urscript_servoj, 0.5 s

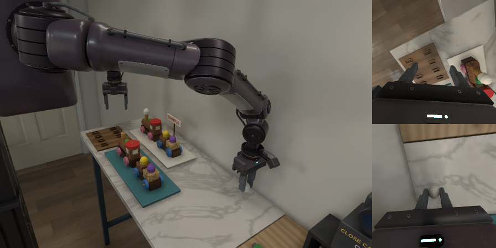R joints 84 36 -122 59 -56 13 28, 571 -337 65, 1 0 -100, -100 -1 -1, 27. L joints 99 74 -123 109 -66 -5 3, 390 371 135, -1 0 -100, 87 -49 -1, 80. Torso joints 856. Base. Camera 10 -756 604, 53 73 -43, 82 -57 4
servoj([1.4641, 0.6283, -2.1259, 1.0296, -0.9691, 0.2203, 0.4885]) # right
rq_move(191) # right
servoj([1.7205, 1.2995, -2.1516, 1.8990, -1.1443, -0.0940, 0.0586]) # left
rq_move(69) # left
set_torso([0.856])
set_base([0.000, 0.000, 0.0000])

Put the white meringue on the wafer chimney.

servoj([1.5498, 0.6597, -2.0645, 1.4323, -1.0564, 0.0437, 0.7803]) # right
rq_move(194) # right
servoj([1.7189, 1.2975, -2.1523, 1.8969, -1.1422, -0.0941, 0.0586]) # left
set_base([0.000, 0.000, -0.0004])
